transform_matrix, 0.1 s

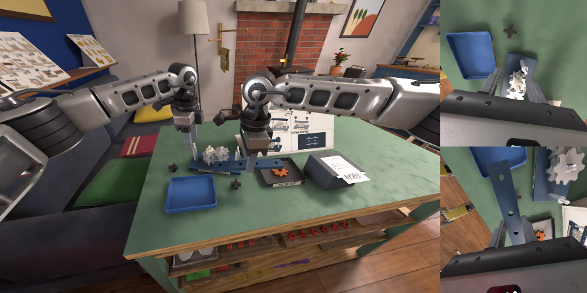R 439 -89 124, 0 -1 -100, 100 3 0, 32. L 548 89 126, 0 0 -100, 99 -15 0, 52. Base. Head -1 36. Camera 127 -1 414, 80 -1 -59, -2 -100 0
right matrix: -0.032 1.000 -0.001 0.439 0.999 0.032 -0.006 -0.089 -0.006 -0.001 -1.000 0.124; gripper: 0.032
left matrix: 0.151 0.989 0.004 0.548 0.989 -0.151 0.000 0.089 0.001 0.004 -1.000 0.126; gripper: 0.052
base: 0.000 0.000 0.000
head: -0.018 0.635

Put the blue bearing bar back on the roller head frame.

right matrix: 0.021 1.000 -0.001 0.478 1.000 -0.021 -0.003 -0.059 -0.003 -0.001 -1.000 0.125; gripper: 0.016
left matrix: 0.151 0.989 0.000 0.538 0.989 -0.151 0.001 0.139 0.001 0.000 -1.000 0.117
head: -0.015 0.634
